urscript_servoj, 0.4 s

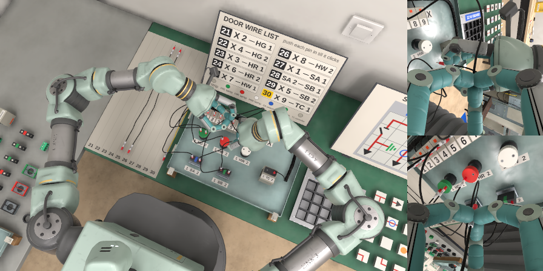R joints 92 36 -88 104 -105 90 11, 477 -82 189, -5 32 -95, -87 -48 -12, 0, tips 0 -9 132, 5 3 131, -8 6 132. L joints 79 33 -69 102 -89 61 -19, 499 -42 282, 1 -85 -53, 43 -47 77, 0, tips 0 5 133, 6 -5 134, -10 -6 130. Torso joints 387. Base. Camera 191 -98 1196, 24 11 -96, 41 -91 0
servoj([1.6039, 0.6251, -1.5397, 1.8230, -1.8373, 1.5794, 0.1929]) # right
rq_move(255) # right
set_thumb([0.000, -0.009, 0.132]) # right
set_index([0.005, 0.003, 0.131]) # right
set_middle([-0.008, 0.006, 0.132]) # right
servoj([1.3708, 0.5773, -1.2121, 1.7877, -1.5541, 1.0703, -0.3378]) # left
rq_move(255) # left
set_thumb([0.000, 0.005, 0.133]) # left
set_index([0.006, -0.005, 0.134]) # left
set_middle([-0.010, -0.006, 0.130]) # left
set_torso([0.387])
set_base([0.000, 0.000, 0.0000])

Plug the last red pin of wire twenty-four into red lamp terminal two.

servoj([1.5965, 0.4607, -1.6508, 1.7709, -1.9854, 1.5910, 0.2961]) # right
rq_move(230) # right
set_thumb([0.000, 0.009, 0.117]) # right
set_index([-0.017, -0.009, 0.108]) # right
set_middle([0.015, -0.009, 0.108]) # right
servoj([1.2126, 0.7234, -1.2021, 1.7796, -1.4801, 1.0714, -0.5932]) # left
set_thumb([0.000, 0.001, 0.130]) # left
set_index([0.000, 0.000, 0.129]) # left
set_middle([-0.009, -0.005, 0.130]) # left
set_base([0.000, 0.000, 0.0002])
